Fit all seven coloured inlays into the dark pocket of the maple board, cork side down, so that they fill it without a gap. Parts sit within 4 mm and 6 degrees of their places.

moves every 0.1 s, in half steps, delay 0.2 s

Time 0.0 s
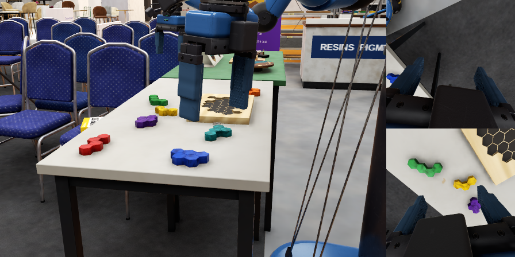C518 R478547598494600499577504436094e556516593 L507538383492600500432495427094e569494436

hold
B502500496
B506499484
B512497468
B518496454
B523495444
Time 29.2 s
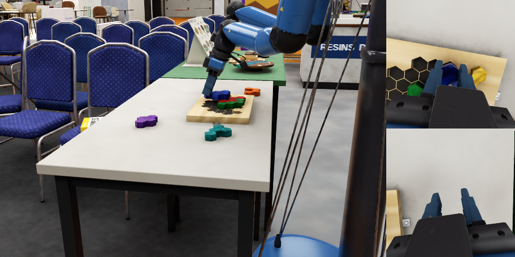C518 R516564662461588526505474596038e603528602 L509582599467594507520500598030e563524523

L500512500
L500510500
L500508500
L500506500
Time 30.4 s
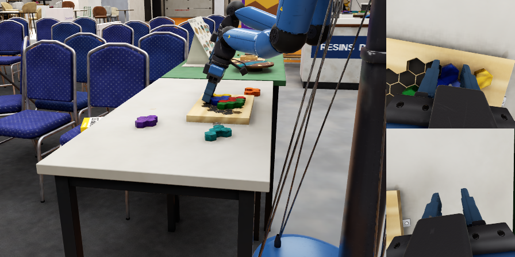C518 R516564662462588526506474596038e603528602 L510587599467594507520500598040e563524523

R498498494500500500540 L500468496
R491498484498500501540 L501454491498506501500
R482500466498500501540 L499452472500514504511
R470500443497498503539 L496462443501524508500
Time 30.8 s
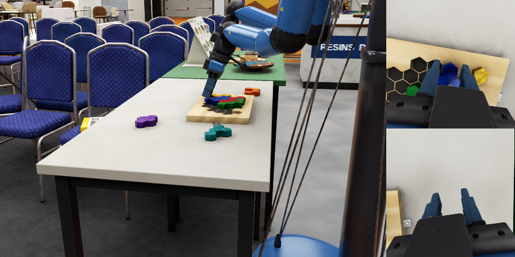C518 R516564660461589526506474596042e604528602 L510580598467594507521501598038e563525522

R460500421495498504500 L495476413500534511500
R449500402495500504500 L495486392496542512500
R444500393495500504500 L495492381494546513500
R443502391493498503500 L497498380491546510500
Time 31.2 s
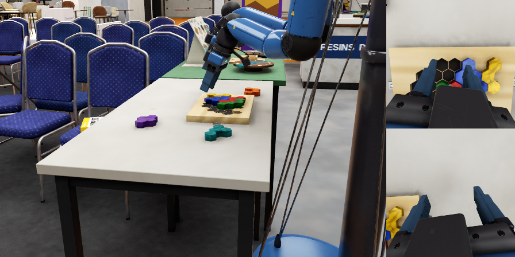C518 R508564647460588524506477597081e604528602 L509575585463592514541502591049e568527509

R441504392491498504500 L497502380487544505500
R439506393491498506500 L497504380484544502500
R441506392491498506500 L501508379480546497500
R443506391491500506500 L502510378475546491500
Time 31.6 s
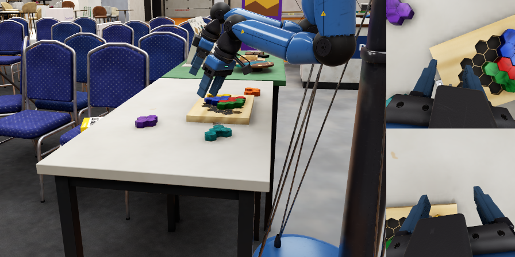C518 R496565623457588519506482598081e600528603 L508574558464591520569511572049e582527489

R440506390491500506500 L503514376472546485500
R440508390491498504500 L503518376472546479500
R439510391491498504500 L504520386472544475500
R439512393491498506500 L504524403474540474500
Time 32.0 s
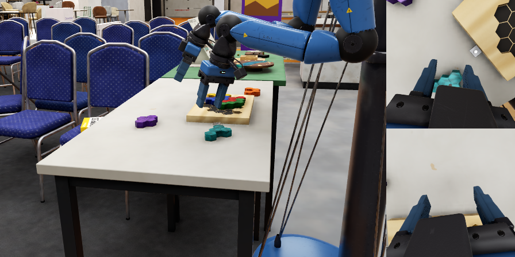C518 R481566595453587513506488599081e587527600 L509577527481597513592513536049e594525491

R441514392493498505500 L503524428480532478500
R441516392493498503500 L502522456487522484500
R444518393491498504500 L503514480492512490500
R445524395491498506500 L501506493
